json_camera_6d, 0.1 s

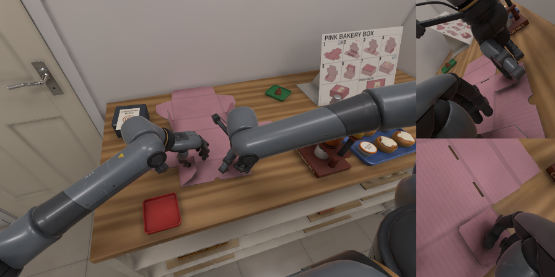R 74 105 635, -40 78 49, 75 -3 66, 27, tips 17 16 107, 27 76 109, 6 43 75, -13 40 67. L -41 68 626, 13 61 78, -83 50 -25, 37, tips 17 -19 123, 26 -73 125, 6 -73 124, -15 -74 121. Base. Head -17 47. Camera 1420, 0 -68 -73
{"right": {"position": [0.074, 0.105, 0.635], "rotation": [-0.527, -0.629, 0.571, 0.750, -0.029, 0.661], "gripper": 0.027, "thumb": [0.017, 0.016, 0.107], "index": [0.027, 0.076, 0.109], "middle": [0.006, 0.043, 0.075], "ring": [-0.013, 0.040, 0.067]}, "left": {"position": [-0.041, 0.068, 0.626], "rotation": [0.542, 0.616, -0.573, -0.831, 0.496, -0.252], "gripper": 0.037, "thumb": [0.017, -0.019, 0.123], "index": [0.026, -0.073, 0.125], "middle": [0.006, -0.073, 0.124], "ring": [-0.015, -0.074, 0.121]}, "base": [0.000, 0.000, 0.000], "head": [-0.290, 0.824]}

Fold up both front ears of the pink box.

{"right": {"position": [0.073, 0.107, 0.638], "rotation": [-0.532, -0.623, 0.573, 0.743, -0.020, 0.669], "gripper": 0.027, "thumb": [0.017, 0.016, 0.107], "index": [0.027, 0.078, 0.111], "middle": [0.006, 0.043, 0.075], "ring": [-0.013, 0.040, 0.067]}, "left": {"position": [-0.028, 0.075, 0.646], "rotation": [0.660, 0.551, -0.511, -0.746, 0.563, -0.357], "gripper": 0.036, "thumb": [0.017, -0.021, 0.124], "index": [0.026, -0.074, 0.125], "middle": [0.006, -0.074, 0.125], "ring": [-0.015, -0.074, 0.121]}, "base": [0.000, 0.000, 0.000], "head": [-0.289, 0.824]}
